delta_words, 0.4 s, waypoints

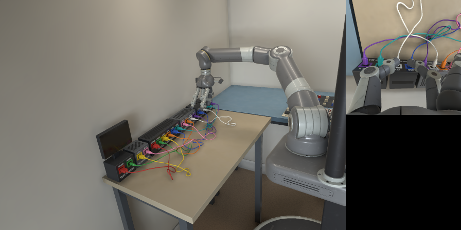R 131 553 1391, -5 99 -9, -54 -10 -84, 19, tips 0 -22 176, 30 125 157, 0 20 178, -30 124 158. Base. Camera 653, -5 40 92, 99 13 0

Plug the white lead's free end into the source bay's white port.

R left 32 up 39 near 17 tipaway 4 cw 3 tipright 3 close 1t500500500i500500500m500499500r500500500
